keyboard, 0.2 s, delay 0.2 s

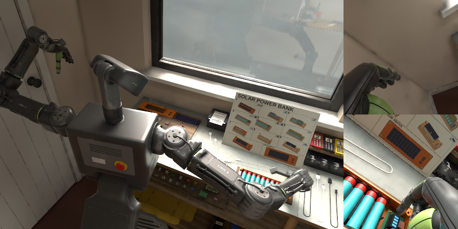R 550 970 704, 0 100 1, 45 -1 90, 14, tips 15 26 124, 15 67 125, 7 42 70, -10 41 62, -22 40 56. L -528 611 1157, 0 100 0, -24 0 -97, 96, tips 15 12 123, 21 -106 124, 4 -106 125, -13 -107 122, -28 -104 102. Base. Camera 1006, 2 62 79, 100 -3 0

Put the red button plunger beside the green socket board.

R> d1 r6 middle 0 0 2 ring 0 0 2
